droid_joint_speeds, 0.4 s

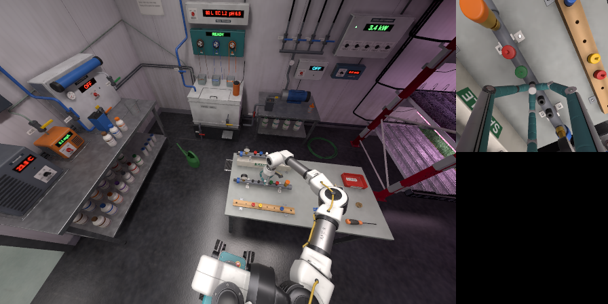R joints 92 24 -115 66 -78 68 91, 623 -93 71, 1 0 -100, -62 78 0, 10, tips 0 -12 197, 11 7 198, -7 5 198. Torso joints 456. Base. Camera 46 15 1114, 58 18 -79, 30 -96 0

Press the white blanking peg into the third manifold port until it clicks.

[0.05, 0.03, 0.01, 0.07, 0.00, 0.03, 0.03, 0.62, 0.000, 0.000, 0.000, 0.000, 0.000, 0.000, 0.000, 0.000, 0.000, 0.001, -0.001, 0.000, 0.000]
